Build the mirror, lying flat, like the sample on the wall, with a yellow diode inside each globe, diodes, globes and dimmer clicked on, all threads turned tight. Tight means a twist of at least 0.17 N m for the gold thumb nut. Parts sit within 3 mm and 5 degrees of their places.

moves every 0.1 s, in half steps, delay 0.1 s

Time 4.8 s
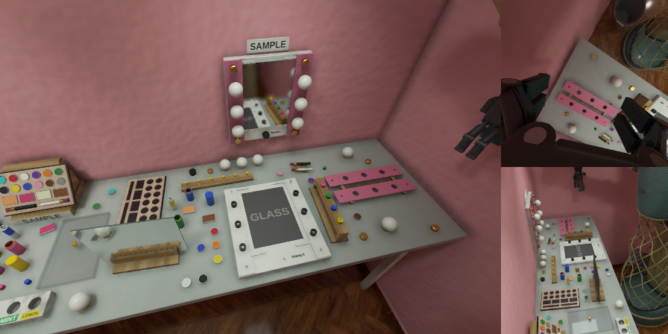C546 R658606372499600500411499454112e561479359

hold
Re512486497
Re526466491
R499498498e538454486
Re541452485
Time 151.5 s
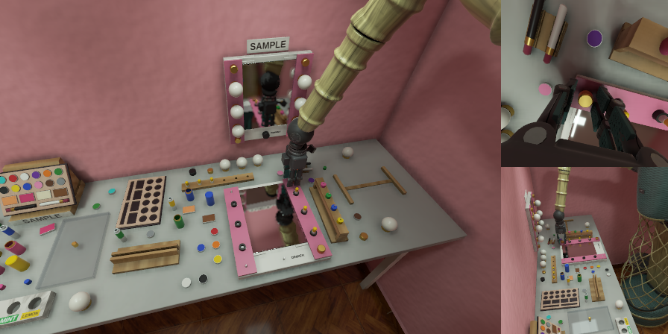C546 R540671401500600499529499404036e578503372

R500500500500396500500
R500500500500396500500
R499500498501394502500
R499500498501394502500e550522507
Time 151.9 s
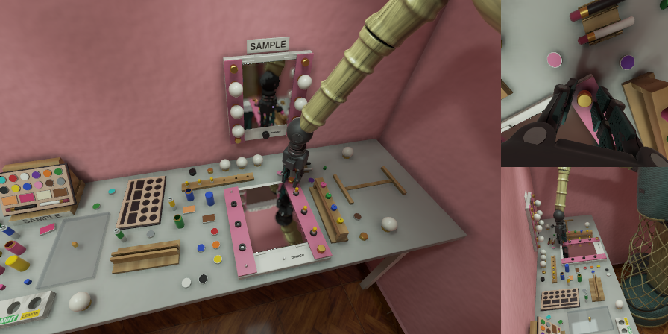C546 R540671401501600500589499454036e590507375

R499500498500394500500
R498498499500396500500
R500500500500394500500
R502500499500394500500
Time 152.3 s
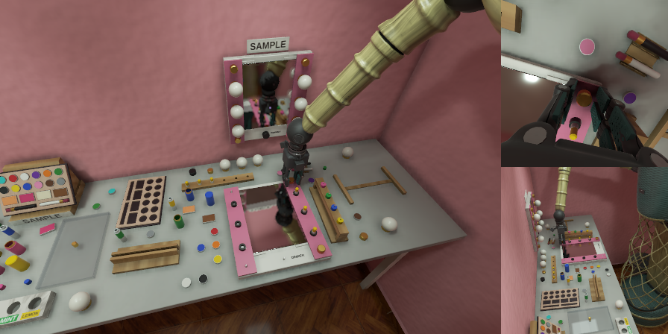C546 R540671401500600500595500531036e600512376

R500500500500394500500e530518502
R498500499500394500500
R498500499500394500500
R499500498500394500500
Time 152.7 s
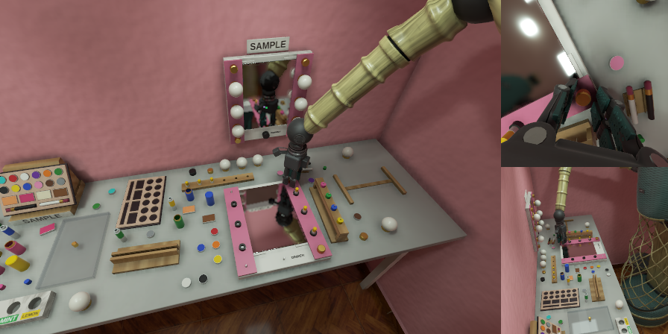C546 R540671401500600500544499590036e607517377

R500498500500396500500
R499500498500396500500
R499500498498398501500
R499500498498398501500e516512500
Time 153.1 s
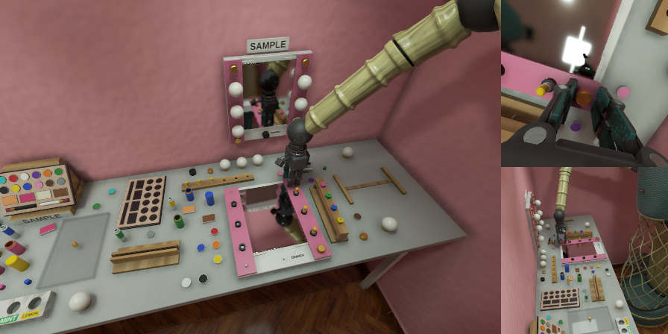C546 R540671401500600501467500594036e612520377

R500500500500398500500
R500500500500400500500
R498498499500400500500
R499498498501400502500
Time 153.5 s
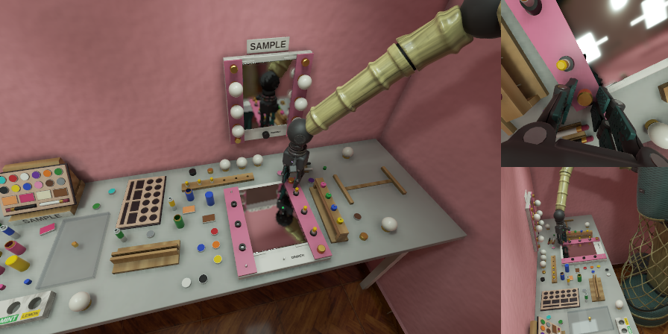C546 R540671401500600500411500545036e616523377

R499500498500398500500
R500500500500406500500
R498500501500442500500
R500500500500480500500
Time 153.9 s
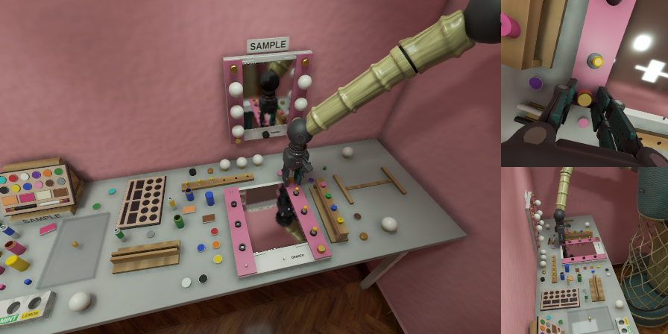C546 R540671401500600500404500473036e618525376

R499498498500496500500
R499498498500500500464
hold
hold
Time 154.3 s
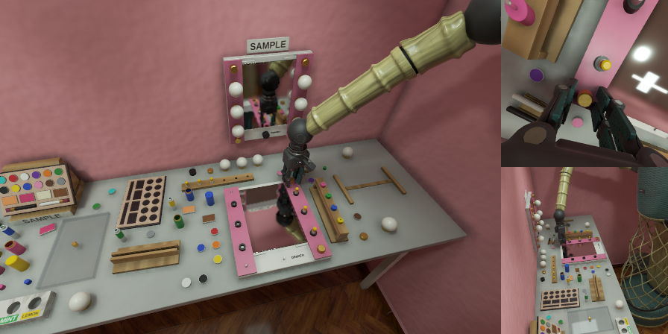C546 R540671401500600500407500464035e619525376

hold
R500500500500508500500
R500500500500542500500
R500500500500580500500
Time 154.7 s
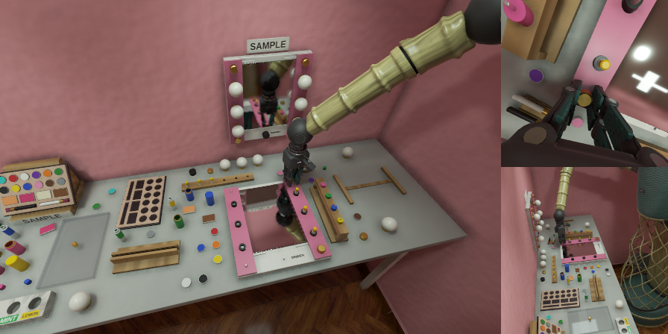C546 R540671400500600500406500467021e619525376

R500500500500598500500
R500500500500602500500e484484500
R500500500500602500500
R500500500500602500500
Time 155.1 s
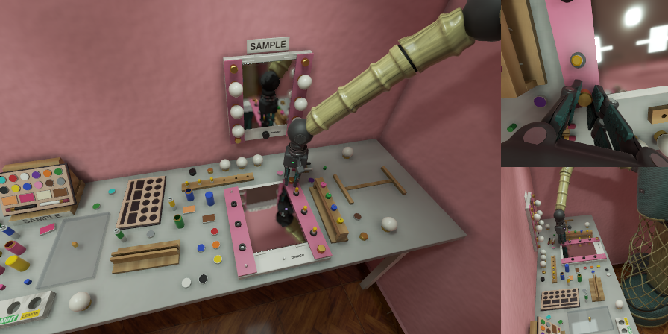C546 R540671400500600500405500532021e616523377

R500500500500604500500
R500500500499602498500
R500500500499602498500
R500500500500602500500
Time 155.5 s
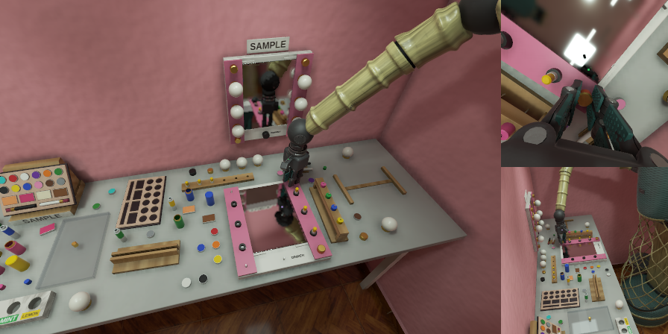C546 R540671400500600500454500589021e613521377

R500498500500602500500
R501498502499602498500
R501498502499604498500
R501498502500606500500
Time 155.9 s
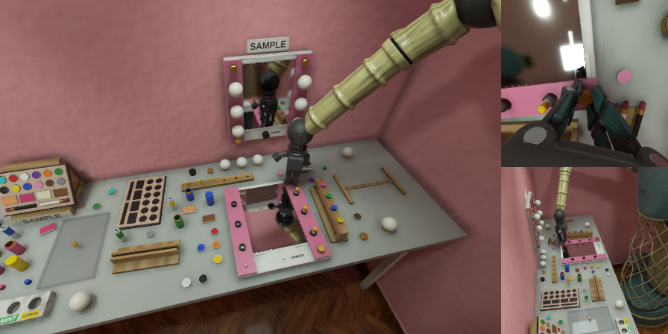C546 R540671400500600500529500596021e609518377

R501498502500606500500e468478498
R501498502500606500500
R501498502500608500500
R501498502500608500500
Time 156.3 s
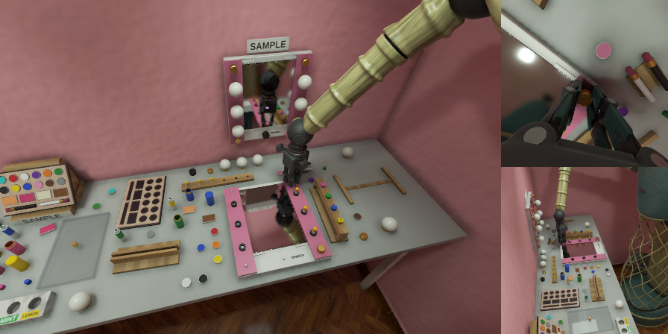C546 R540671400500600500588500547021e603514376

R501498502500606500500e453474494
R501498502500606500500
R501498502500608500500
R501498502500608500500
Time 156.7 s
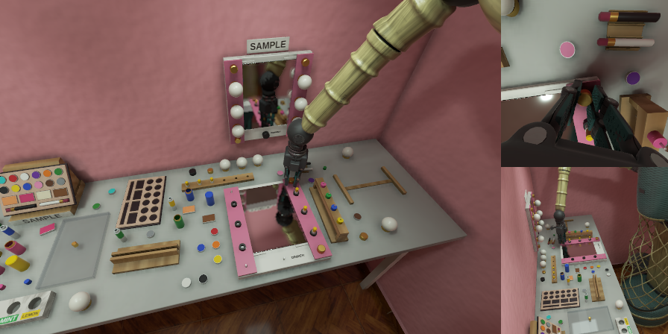C546 R540672400500600500595500469021e593509375

R501498502500608500500
R501498502500608500500
R501496502499606498500
R501496504499606498500
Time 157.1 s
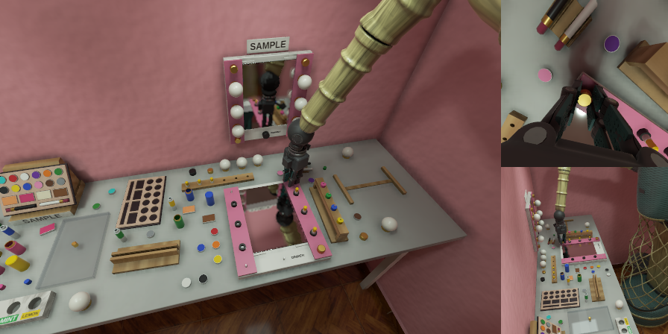C546 R540672400499600500543500410021e582504373

R501496504500608500500
R501496504500608500500
R501496504499588498500
R501496504499546498500
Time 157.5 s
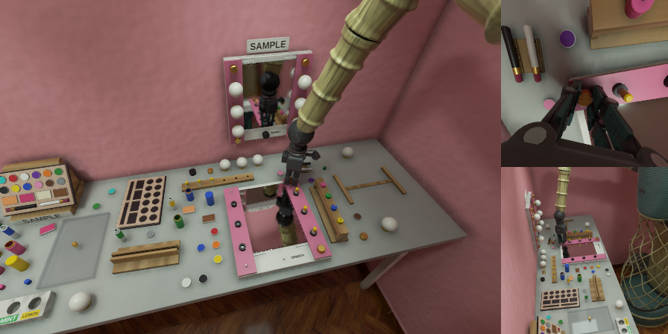C546 R540672400499600500465500406021e571501370

hold
hold
R501496504500498500515
hold
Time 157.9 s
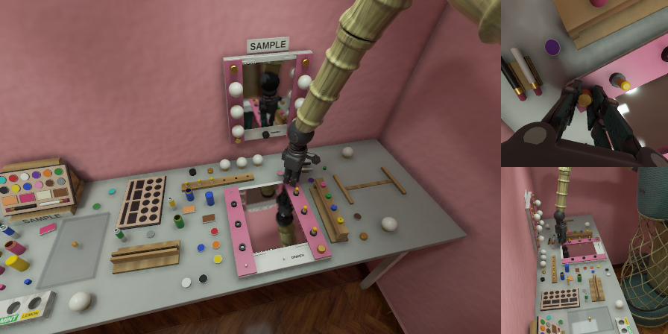C546 R540672400500600500446499416021e568501369

hold
hold
R498500499500494500500
R498500499500460500500e507502502
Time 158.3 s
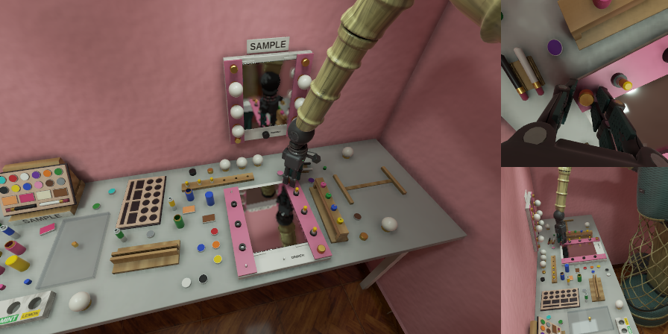C546 R540671401500600500447499415036e568501370

R499500498500418500500
R501500498500396500500
R502500499500392500500
R502500499500392500500
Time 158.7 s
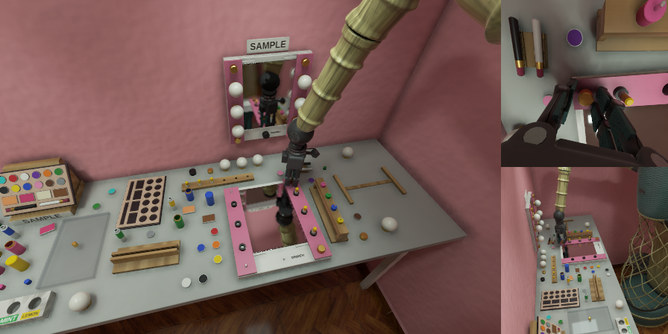C546 R540671401500600499495499400036e574502371

R499500498500392500500
R498500499500392500500
R498498499500392500500
R499500498501392502500e552522509
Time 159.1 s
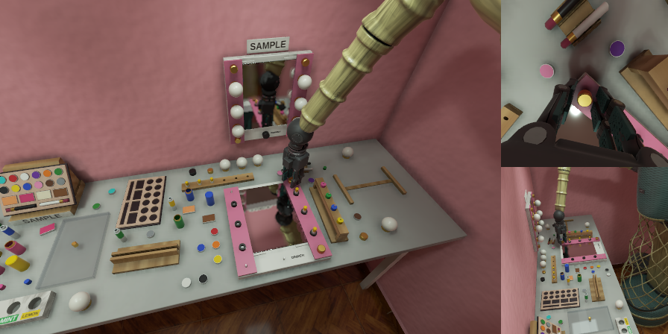C546 R540671401500600499569499428036e587506374

R501500498501392502500
R499500498500392500500
R498498501500392500500
R500500500500394500500
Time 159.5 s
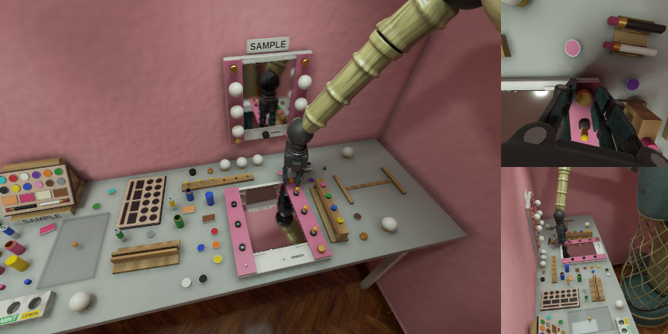C546 R540671400500600500600500501036e598511376

R499500498500392500500e534522503
R499500498500394500500
R500500500500396500500
R499500498500396500500e525518501
